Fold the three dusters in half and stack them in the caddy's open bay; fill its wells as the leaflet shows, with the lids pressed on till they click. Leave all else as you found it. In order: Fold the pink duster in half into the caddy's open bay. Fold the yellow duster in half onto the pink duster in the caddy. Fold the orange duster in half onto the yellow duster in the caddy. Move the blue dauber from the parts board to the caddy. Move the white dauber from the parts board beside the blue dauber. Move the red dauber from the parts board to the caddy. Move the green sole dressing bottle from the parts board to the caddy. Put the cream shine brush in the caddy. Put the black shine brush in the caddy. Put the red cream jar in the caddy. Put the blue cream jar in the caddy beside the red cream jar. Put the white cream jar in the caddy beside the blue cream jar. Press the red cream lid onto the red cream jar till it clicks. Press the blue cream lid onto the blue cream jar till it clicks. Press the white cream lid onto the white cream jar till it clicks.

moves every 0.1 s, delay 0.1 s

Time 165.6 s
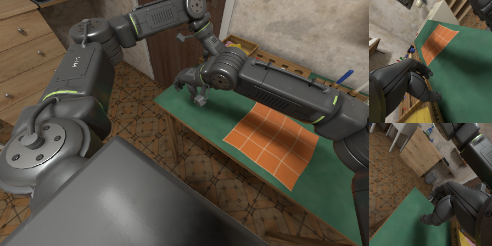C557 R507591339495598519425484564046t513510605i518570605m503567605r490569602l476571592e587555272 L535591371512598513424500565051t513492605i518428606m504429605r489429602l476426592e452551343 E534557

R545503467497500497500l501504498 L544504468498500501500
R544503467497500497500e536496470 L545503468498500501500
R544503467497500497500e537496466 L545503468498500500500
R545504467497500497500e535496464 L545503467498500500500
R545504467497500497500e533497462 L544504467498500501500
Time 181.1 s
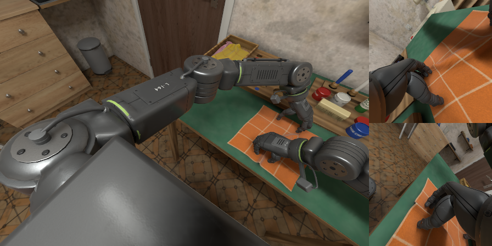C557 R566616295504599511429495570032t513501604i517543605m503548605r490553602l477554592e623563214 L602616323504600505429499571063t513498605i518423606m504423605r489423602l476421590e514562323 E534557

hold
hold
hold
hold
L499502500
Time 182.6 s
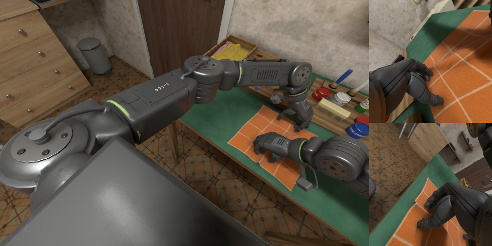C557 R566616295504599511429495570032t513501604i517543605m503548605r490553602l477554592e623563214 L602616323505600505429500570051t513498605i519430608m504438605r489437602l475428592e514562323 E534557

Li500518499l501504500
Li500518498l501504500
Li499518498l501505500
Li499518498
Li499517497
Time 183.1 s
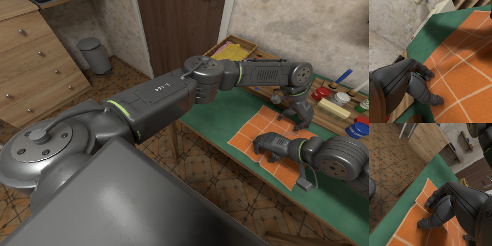C557 R566616295504599511429495570032t513501604i517543605m503548605r490553602l477554592e623563215 L603616322505600504429500570048t513498605i519436608m504438605r489437602l477434592e514563323 E534557

Li499517497
Li499514498
Li499512497
hold
Rt502519500 Li500510498
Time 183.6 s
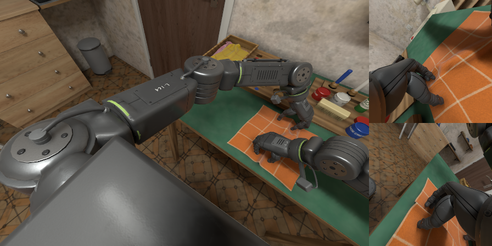C557 R566616295504599511429495570032t513501604i517543605m503548605r490553602l477554592e623563215 L603616322505600504429500570044t513498605i518445608m504438605r489437602l477436592e514563323 E534557

Rt502526501 Li500509498
L497503502
Rt503525500
Rt504524499
hold
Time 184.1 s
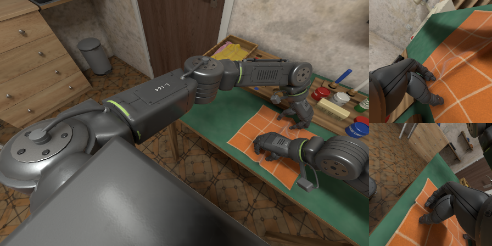C557 R566616295504599511429495571022t512511606i517543605m503548605r490553602l477554592e622563215 L602616323504600505429500570042t513498605i518447607m504438605r489437602l477436592e514563323 E534557

hold
Rt503518498
hold
hold
hold
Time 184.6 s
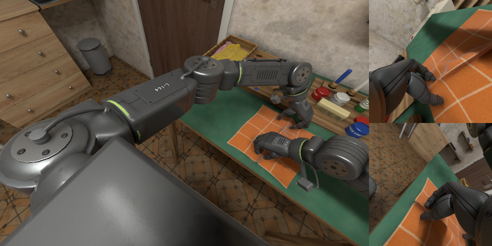C557 R566616295504599511429495570016t513517607i517543605m503548605r490553602l477554592e623563215 L602616323504600505429500570042t513498605i518447607m504438605r489437602l477436592e514563323 E534557

hold
hold
hold
L497504502
L497504502500500500500
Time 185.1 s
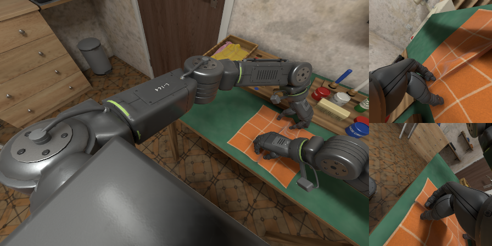C557 R566616295504599511429495570016t513517607i517543605m503548605r490553602l477554592e623563215 L602616323504600505429500570042t513498605i518448607m504438605r489437602l477436592e514563323 E534557

L496504502i499507498
L496504502499500499500
L496504503
L496504503499500499500
L496504503500500499500
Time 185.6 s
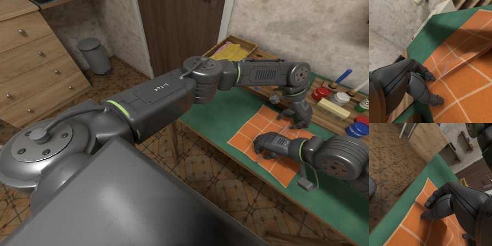C557 R566616295504599511429495570015t513518607i517543605m503548605r490553602l477554592e623563215 L602616323506600503429502570042t513498605i518447607m504438605r489437602l477436592e513563324 E534557

L496504503500500499500
L497504503500500499500
hold
hold
L497504502500500500500
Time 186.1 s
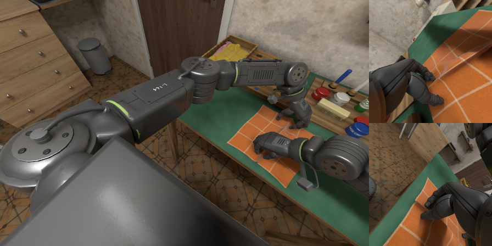C557 R566616296504599511429495570015t512518607i517543605m503548605r490553602l477554592e623563215 L602616323508600502429504570043t513498605i518447607m504438605r489437602l477436592e512564325 E534557

hold
Rt504517497
Rt505529492
Rt505525494
Rt504520494
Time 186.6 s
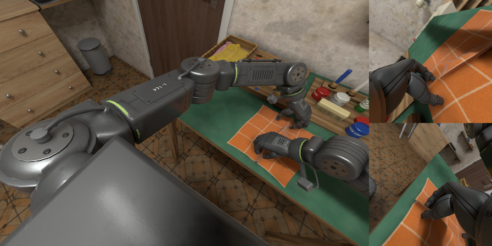C557 R566616296504599511429495570010t513523607i517543605m503548605r490553602l477554592e623563215 L602616323508600502429504570043t513498605i518447607m504438605r489437602l477436592e512564325 E534557

Rt502504499
Rt501501500
Rt501500500
Rt501500500
Rt501500500
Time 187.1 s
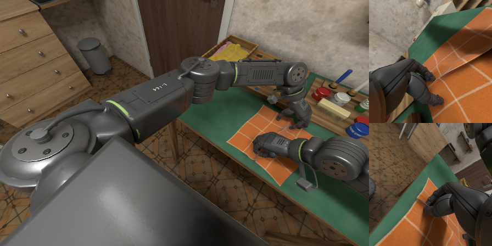C557 R566616295503599511429494570001t515533605i517546605m503548605r490553602l477554592e623564215 L602616323508600502429504570043t513498605i518447607m504438605r489437602l477436592e512564325 E534557

hold
hold
hold
hold
hold
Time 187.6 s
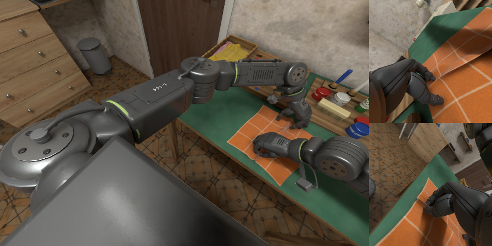C557 R566616295503599512429494570001t515533605i517546605m503548605r490553602l477554592e623564214 L602616323508600502429504570043t513498605i518447607m504438605r489437602l477436592e512564325 E534557

hold
hold
hold
hold
L497503503500500500500
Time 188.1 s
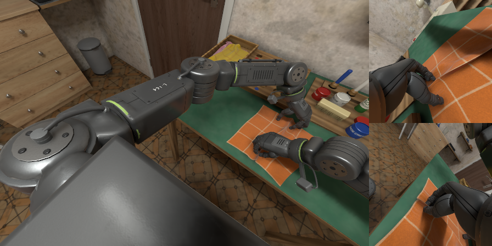C557 R566616295503599512429494570001t515533605i517546605m503548605r490553602l477554592e623564215 L602616323508600502429504570043t513498605i518447607m504438605r489437602l477436592e512564325 E534557

hold
L496503503500500499500
L497502502
hold
hold
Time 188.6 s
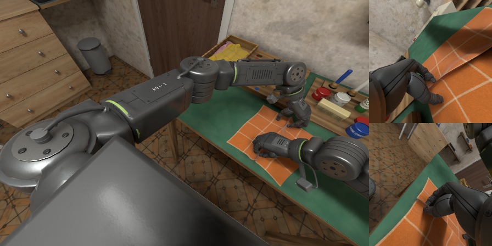C557 R566616295503599511429494570002t515532605i517546605m503548605r490553602l477554592e623564214 L602616323508600502429504570036t513495605i517454606m504438605r489437602l477436592e512564325 E534557

hold
Lt502488500m499510500r500510500l500510500
Lt503475500
Lt503473500m500510500
Lt503473499
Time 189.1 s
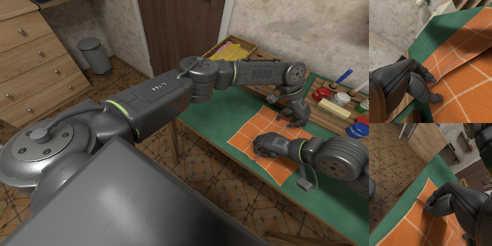C557 R566616295503599511429494570002t515532605i517545605m503548605r490553602l477554592e623563214 L601616324508600502429504570028t514491606i517454605m503446606r489446602l477444592e512564325 E534557

Lt502476497
hold
hold
hold
hold
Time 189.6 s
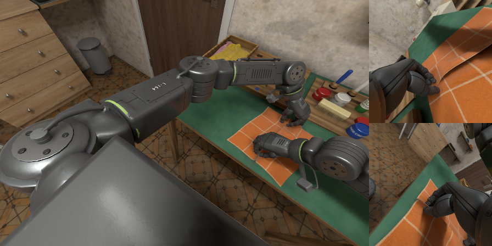C557 R566616295503599511429494570002t515532605i517545605m503548605r490553602l477554592e623563214 L601616324508600502429504570009t514474606i517454605m503449606r489447602l477446592e512564325 E534557

Lt502491498
hold
hold
hold
L500502498
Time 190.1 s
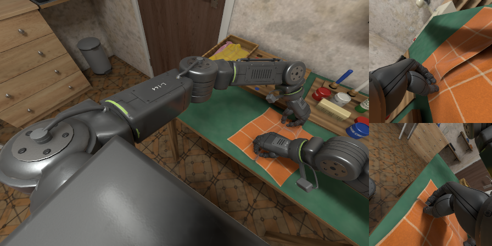C557 R566616295503599511429494570002t515532605i517545605m503548605r490553602l477554592e623563214 L601616324508600502429504570008t515472606i517454605m503449606r489447602l477446592e512564325 E534557

hold
L500501498
hold
hold
hold
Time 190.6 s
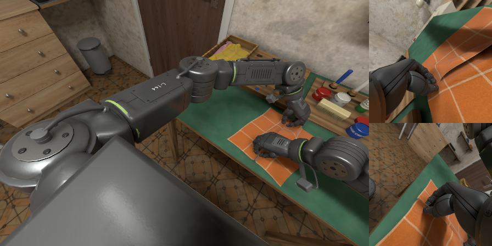C557 R566616295503599511429494570002t515532605i517545605m503548605r490553602l477554592e623563214 L601616324508600502429505570006t515471605i517454605m503449606r489447602l477446592e512564325 E534557

hold
hold
hold
L499498499501500501500
L498495500501500502500
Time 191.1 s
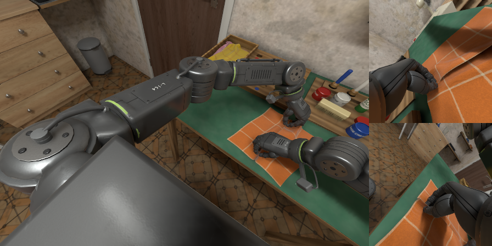C557 R566616295503599511429494570002t515532605i517545605m503548605r490553602l477554592e623563214 L601616323509600502429505570001t516466604i517455605m504450605r489447602l477446592e511564325 E534557

L498495500502500502500
hold
hold
hold
hold
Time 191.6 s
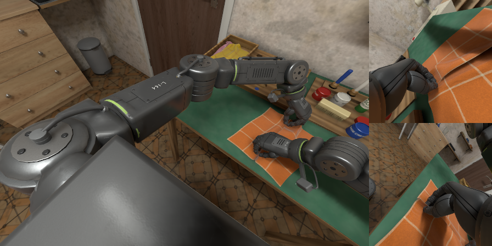C557 R566616295503599511429494570002t515532605i517545605m503548605r490553602l477554592e623563214 L601615324507600504429502570001t516465604i517454605m504450605r489447602l477446592e512563325 E534557

hold
R499500500
hold
hold
hold
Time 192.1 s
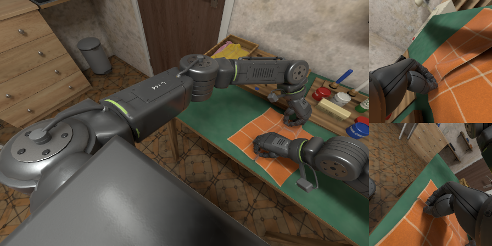C557 R566616295503599511429494570002t515532605i517545605m503548605r490553602l477554592e623563214 L601615323507600504429502570001t516465604i517454605m504450605r489447602l477446592e512563325 E534557

hold
Lt500503501i500497500m500497500r500497500l500497500
Li500492501m500491500r501488500l500485500
Li499492500m500490500r501487501l502489500
Li500491500m500489500r501486501l502492500
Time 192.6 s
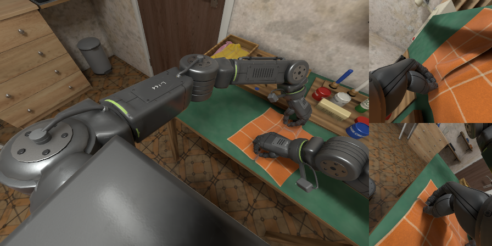C557 R566616295503599511429494570002t515532605i517545605m503548605r490553602l477554592e623563214 L601615323507600504429502570008t516467605i517450606m503445605r490441602l477438593e512563325 E534557

Lt500501500i500490500m500488500r500487500l501496500
Li500488501m500488500
Li500487500m500489500l500496500
Li500488500l500496500
Li501491499l499496499
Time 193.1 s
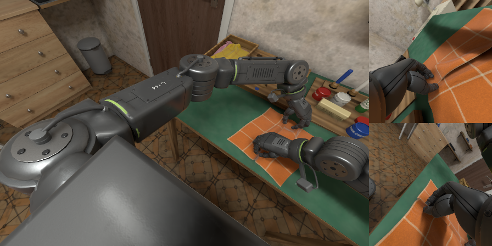C557 R566616295503599511429494570002t515532605i517545605m503548605r490553602l477554592e623563214 L601615323507600504429502570025t516468605i517433606m503428606r490426602l478430593e512563325 E534557

Ll499495499
hold
hold
hold
L499500500
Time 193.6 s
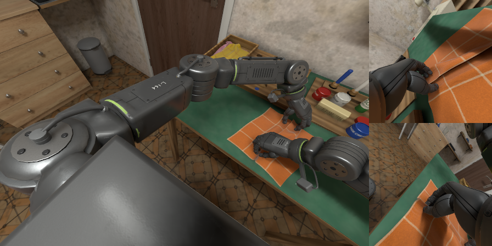C557 R566616295503599511429494570002t515532605i517545605m503548605r490553602l477554592e623563214 L601615323507600504429502570030t516469605i518426605m503426606r490425602l477424591e512563325 E534557

L499502499
L499504499
L499504499
L499503500
L499503500
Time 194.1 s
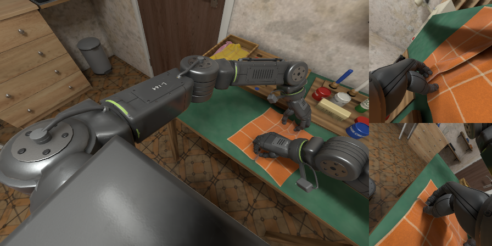C557 R566616295503599511429494570002t515532605i517545605m503548605r490553602l477554592e623563214 L601616323507600503429502570030t516469605i518426605m503426605r490425602l477424591e512563324 E534557

hold
L499502500
hold
hold
hold
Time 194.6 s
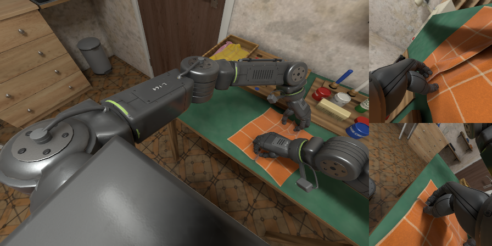C557 R566616295503599511429494570002t515532605i517545605m503548605r490553602l477554592e623563214 L601616324507600503429502570029t516468605i518426605m503426605r490425602l477424591e512564324 E534557

hold
hold
hold
Li500513500m500513500r500512500l497500500
Li501509502m500512500r499514500l496504501
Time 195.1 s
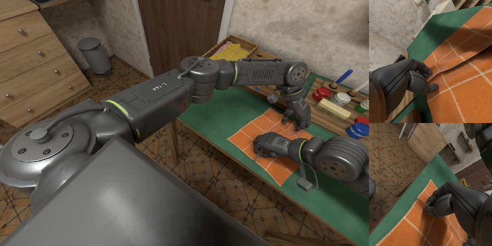C557 R566616295503599511429494570002t515532605i517545605m503548605r490553602l477554592e623563214 L601616324507600503429502570029t516468605i518426605m503426605r490425602l477424591e512564324 E534557

Li501508502m500512500r500514500
Li500508501m500509499r500509499l498501500
Li500511500m500506500
Li500512499
R499500500 Li499514498r500501500
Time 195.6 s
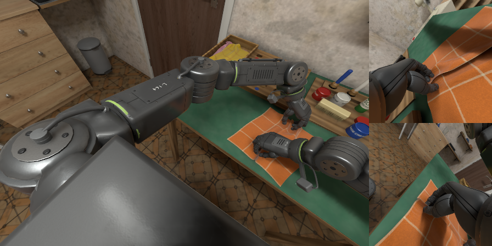C557 R566616295503599511429494570002t515532605i517545605m503548605r490553602l477554592e623563214 L602616323507600503429503570016t516469605i518438608m503443605r490442602l474430593e512564324 E534557

Li499515498
hold
hold
hold
hold
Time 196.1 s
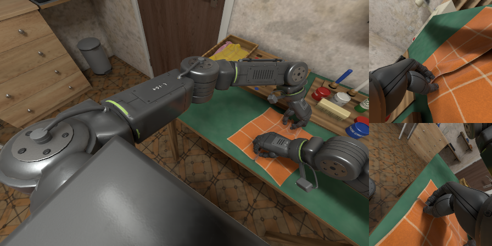C557 R566616295503599511429494570002t515532605i517545605m503548605r490553602l477554592e623563214 L602616323507600503429503570013t516469605i518442608m504444606r490443602l474430593e512564325 E534557

hold
L497502502
hold
hold
hold
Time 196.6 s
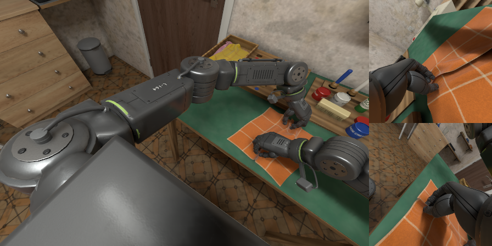C557 R566616295503599511429494570002t515532605i517545605m503548605r490553602l477554592e623563214 L602616323507600503429503570012t516469605i518444608m504444606r490443602l474430593e512564325 E534557

hold
hold
hold
hold
hold
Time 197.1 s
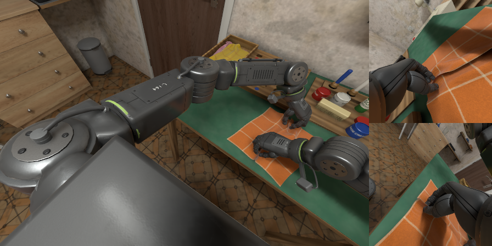C557 R566616295503599511429494570002t515532605i517545605m503548605r490553602l477554592e623563214 L602616323507600503429503570012t516469605i518445608m504444606r490443602l474429593e512564325 E534557

L499502500501500501500
L500502499
L502502497
L502502497501500501500i500507498
L502501497l500499500
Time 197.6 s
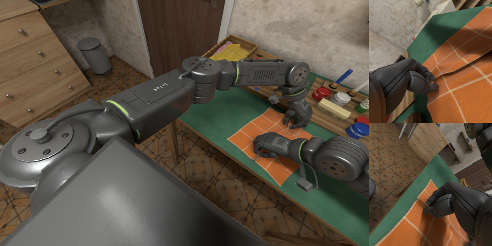C557 R566616295503599511429494570002t515532605i517545605m503548605r490553602l477554592e623563214 L602616323507600503429502570010t516469605i518448607m504444606r490443602l473429593e513563324 E534557

L501501498501500501500
hold
hold
Ll500501500
hold
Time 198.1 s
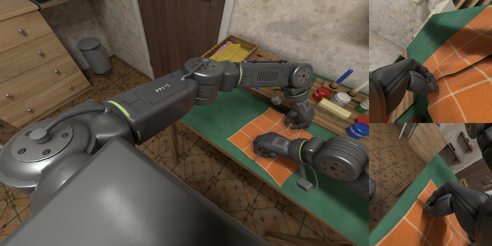C557 R566616295503599511429494570002t515532605i517545605m503548605r490553602l477554592e623563214 L603616322505600504429501570009t516470605i518452606m504444606r490443602l473428593e515563322 E534557

Ll500501500
Ll501503500
Ll501504500
Lt501490497i500506498m500506500r500506500l502499499
Lt501488496i499508496m500513496l501509500
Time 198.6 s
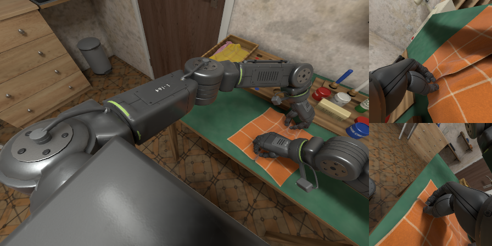C557 R566616295503599511429494570002t515532605i517545605m503548605r490553602l477554592e623563214 L603616322505600504429501570009t516470605i518452606m504444606r490443602l474432593e515563322 E534557

Lm500513496l501510500
Li499507497m500511496l501511500
Li500509496r500501500l502508499
Li500509495
hold
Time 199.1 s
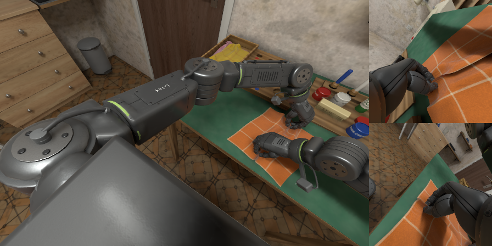C557 R566616295503599511429494570002t515532605i517545605m503548605r490553602l477554592e623563214 L603616322505600504429501570000t516466604i518454605m503458602r490449602l476443593e515563322 E534557

hold
Li499510495
hold
hold
Rt503510496i500495497m501491494r500497500l500498500
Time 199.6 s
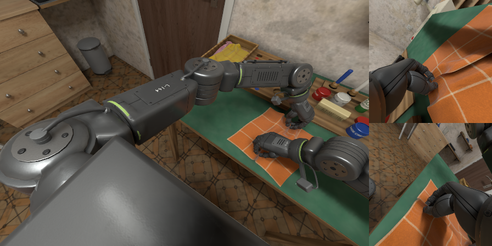C557 R566616295503599511429494570002t515532605i517545605m503548605r490553602l477554592e623563214 L603617322505600504429501570000t517466604i518453604m503459602r490449602l477446592e515563322 E534557

hold
Ri500494497
Ri499492496
hold
hold
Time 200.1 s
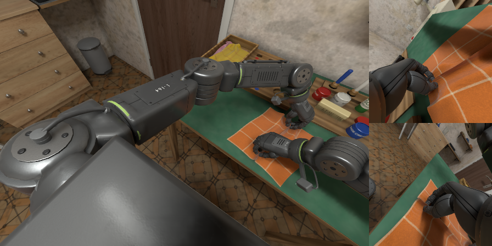C557 R566616295503599511429494570000t516533604i518546604m504542601r490550602l477553592e623563214 L603617322505600504429501570000t517466604i519453604m503459602r490449602l477446592e514563322 E534557

Ri500491495
hold
hold
Ri498490494
hold
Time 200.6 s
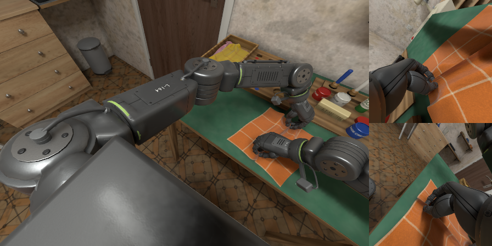C557 R566616295503599511429494570000t516533604i519545604m504541601r490550602l477552592e623563214 L603617322505600504429501570000t517466604i519453604m503459602r490449602l477446592e514563322 E534557

hold
R499497499i500489494 L498497499
R499494499499500499500 L498494499
R499489499499500498500 L498489500501500500500
R499486499 L497486501
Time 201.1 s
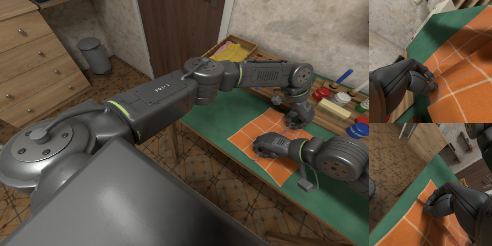C557 R566615295504599511429495570000t517533604i518545603m504540600r490550602l477552592e623563214 L603616321505600504429501571000t517466604i519453604m503459601r490449602l477446592e514562323 E534557

R500485498499500499500 L496485502
R501485498 L496485502
R501485497 L496484502
R501485497 L496484502
R501484497 L496484502
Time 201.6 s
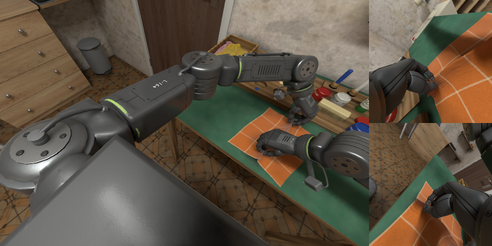C557 R567609294505599510429496571000t517533604i518545603m504540600r490550602l477552592e623560213 L602610322505600505429500571000t517466604i519453604m503459601r490449602l477446592e513559325 E534557

R501485498 L496485502
R501487498 L496487501
R500490498 L497490501
R500494499
hold
